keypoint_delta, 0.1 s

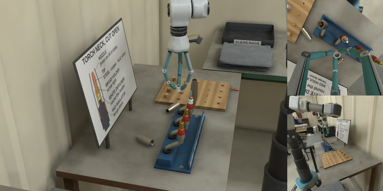R 114 659 1278, 1 100 -2, -22 -2 -98, 14, tips 0 -9 199, 15 9 200, -13 8 199. Base. Camera 869, -1 48 88, 100 2 0

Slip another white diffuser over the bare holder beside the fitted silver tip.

R511503431497500484503500512t500508497i484491494m516494494 B500500500
